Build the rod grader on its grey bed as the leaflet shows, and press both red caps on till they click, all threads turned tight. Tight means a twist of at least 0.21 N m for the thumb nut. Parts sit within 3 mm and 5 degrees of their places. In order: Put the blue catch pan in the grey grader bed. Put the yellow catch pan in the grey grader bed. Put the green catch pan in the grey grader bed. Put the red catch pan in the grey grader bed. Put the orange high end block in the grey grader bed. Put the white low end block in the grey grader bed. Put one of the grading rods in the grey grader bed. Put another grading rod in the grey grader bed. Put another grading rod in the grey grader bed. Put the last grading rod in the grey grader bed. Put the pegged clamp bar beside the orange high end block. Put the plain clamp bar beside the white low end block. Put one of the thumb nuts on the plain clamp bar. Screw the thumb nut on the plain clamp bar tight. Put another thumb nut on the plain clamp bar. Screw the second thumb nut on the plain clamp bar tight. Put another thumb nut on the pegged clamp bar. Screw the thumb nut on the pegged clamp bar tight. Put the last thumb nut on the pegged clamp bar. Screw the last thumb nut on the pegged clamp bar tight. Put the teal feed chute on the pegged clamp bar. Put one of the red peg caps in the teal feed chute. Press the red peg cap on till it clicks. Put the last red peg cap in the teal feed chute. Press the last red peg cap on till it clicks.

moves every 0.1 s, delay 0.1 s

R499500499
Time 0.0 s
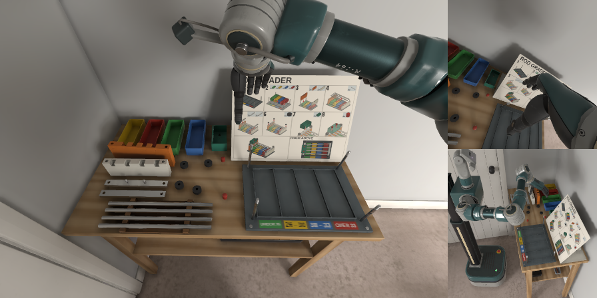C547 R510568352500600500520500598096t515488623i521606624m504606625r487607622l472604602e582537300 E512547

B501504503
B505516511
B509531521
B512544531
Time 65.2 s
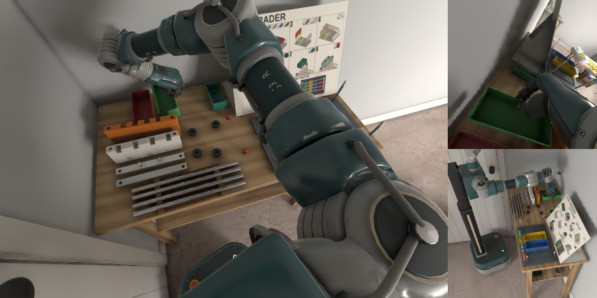C559 R455622385496599515597500525000t515540624i524552626m507553625r490541557l478542551e503548339 E468559

R512462492500518500500
R512470492500519500500
R513476492500519499500
R513480492500519500500e501490499
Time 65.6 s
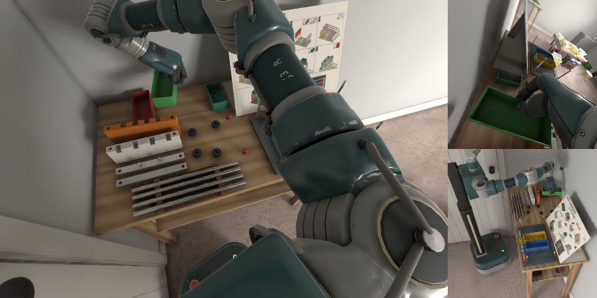C559 R461607382500599515600500498000t515540624i524552626m507553625r490542556l478542551e506541340 E468559

R513483492500519500500e501491499
R513484491500519500500
R513486492500519500500
R513487492500519500500e504491499
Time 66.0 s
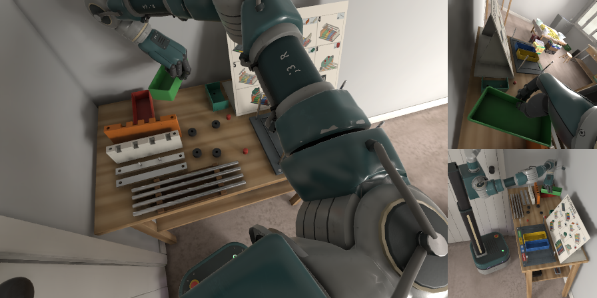C559 R467600379504599515595500470000t515540624i524552626m507553625r490542556l478542551e508537339 E468559

R513489492500519500500e505491499
R513488491500518500500e507492500
R515490491499518500500e510492500
R515490491500519500500e511493501
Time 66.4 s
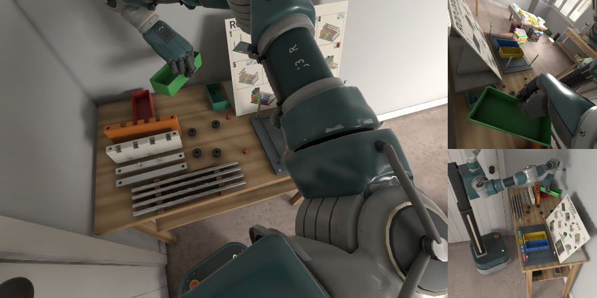C559 R473595376508599512581500442000t515540624i524552626m507553625r490542556l478542551e513532339 E468559

R515492491500519500500e515495501
R516492491500519500500e516496502
R516493491500519500500
R516494491500519500500
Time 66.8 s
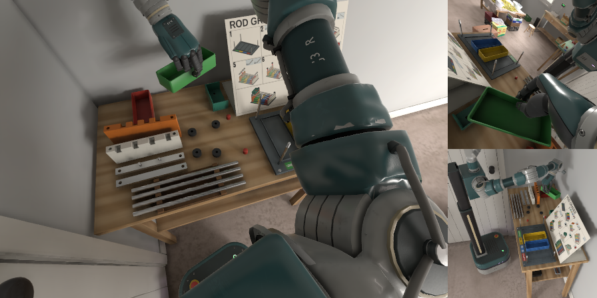C559 R479592373511599510564501423000t515540624i524552626m507553625r490542556l478542551e519529340 E468559

R517495491500519500500
R518496490500519500500t503518494i498491497r500501500
R518496490500519501500
R518497490500519501500
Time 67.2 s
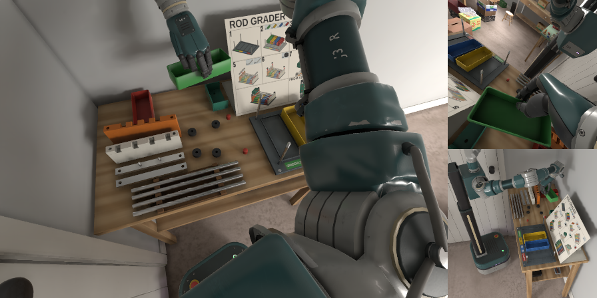C559 R488590369514599506536501407000t515539625i524552626m507553625r490542556l478542551e532528341 E468559

R519499490500519500500
R520499490500519500500
R520500490500518500500
R520501489500518500500
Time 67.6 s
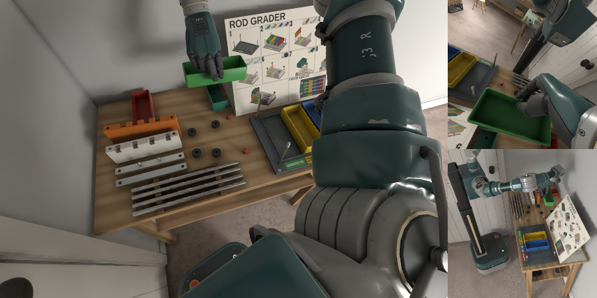C559 R496590366515599503512501401000t515539625i524551626m507554625r490543556l478542551e542528340 E468559

R520502489500519500500
R521502489500519500500
R522502490500519500500
R521503489500519501500e538513490
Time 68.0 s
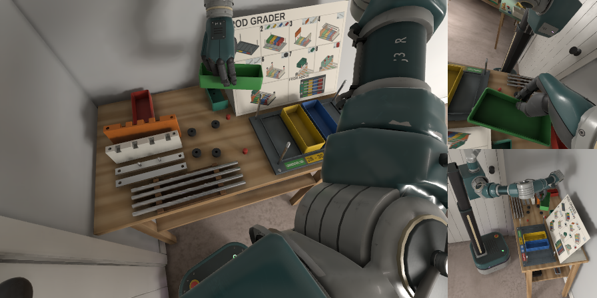C559 R506591361515599498480501402000t515539625i524551626m507554625r490543556l478542551e561529336 E468559

R521503489500519501500e538517489
R522503489500519500500e536516487
R522502490500519500500e535515484
R522502489500518500500e535517482
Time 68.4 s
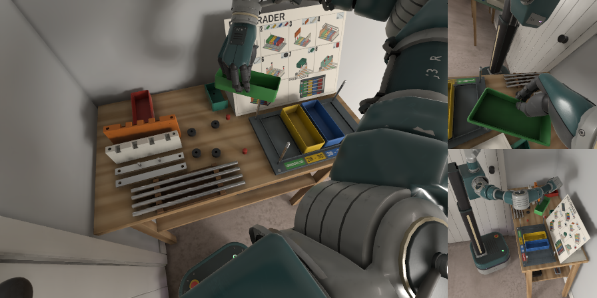C559 R514593357513599495456501410000t515539625i524551626m507554625r490543556l478542551e573535332 E468559

R523503490500518500500e534519480
R523503490500519500500e533522478
R524502490500519500500e532524476
R525502490500519500500
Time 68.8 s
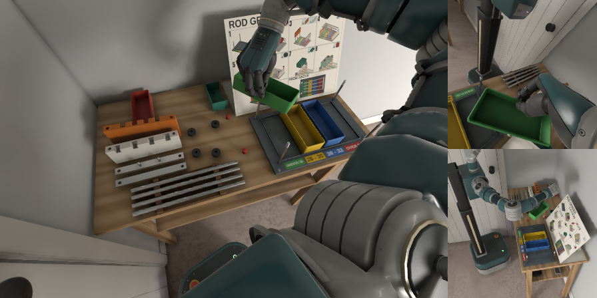C559 R524594354511599491433501426000t515539625i524551626m507554625r490543556l478542551e588543323 E468559

R525504491500519500500
R523504492500518500500
R521505493500518499500
R517505493500518499500
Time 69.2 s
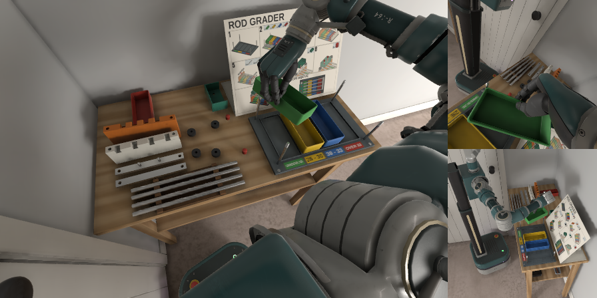C559 R535596350508599488415501448000t515539625i524551626m507554625r490543556l478542551e600553312 E468559

R512506495500516500500
R507506497500513500500
R503506498500508500500t503519493i498493497m499492497
R501505498501504500500
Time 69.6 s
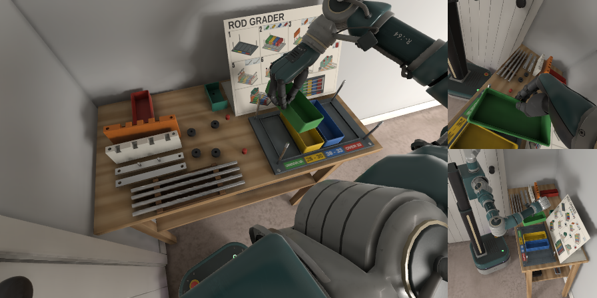C559 R539599349505599486405501468000t515539625i524551626m507554625r490543556l478542551e606560303 E468559

R500503498
hold
hold
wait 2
R499500499500501499500
